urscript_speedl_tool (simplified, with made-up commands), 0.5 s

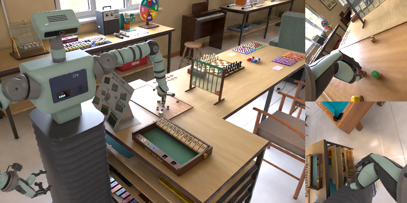R -376 712 665, 44 27 86, 31 85 -43, 28, tips 13 11 104, 13 67 105, 5 37 62. L 88 938 1604, 0 100 0, -5 0 -100, 7, tips 13 -29 104, 20 -49 105, 5 -48 105. Base. Camera 973, 1 50 87, 100 -1 0

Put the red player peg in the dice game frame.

right: speedl(in_tool([0.000, -0.001, 0.000, 0.00, 0.00, 0.00]), a=5)
right: rq_move(165)
right: set_thumb([0.000, 0.000, 0.000])
right: set_index([0.000, 0.000, 0.000])
right: set_middle([0.000, 0.000, 0.000])
left: speedl(in_tool([-0.027, 0.076, -0.111, 0.00, 0.00, -0.21]), a=5)
left: rq_move(255)
left: set_thumb([0.000, -0.002, -0.001])
left: set_index([-0.001, 0.003, -0.001])
left: set_middle([0.000, 0.002, -0.002])
set_base([0.000, 0.000, 0.000])
